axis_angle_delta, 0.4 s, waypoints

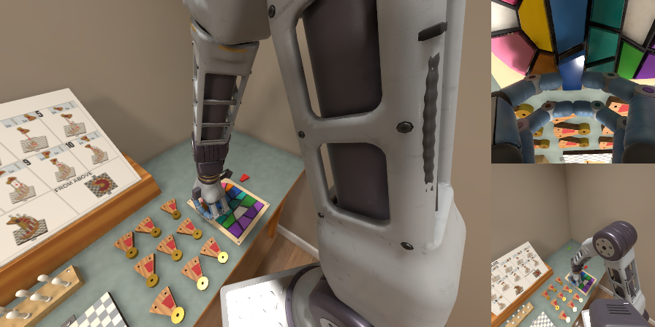R 609 233 829, -13 15 -98, -78 -62 1, 19, tips 18 -18 131, 18 17 131, -18 6 128, -18 -7 128. Base. Head -12 44. Camera 313 173 1322, 70 -15 -70, -21 -98 0

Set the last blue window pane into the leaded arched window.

position: 0.1 0.1 -1.0; rotation: 0.27 0.01 -0.96 0.2; gripper: 0.5; thumb: 0.0 0.7 -0.3; index: 0.0 -1.0 -0.5; middle: 0.0 -0.2 -0.1; ring: 0.0 0.2 -0.1
base: 0.0 0.0 0.0
head: 0.1 0.0
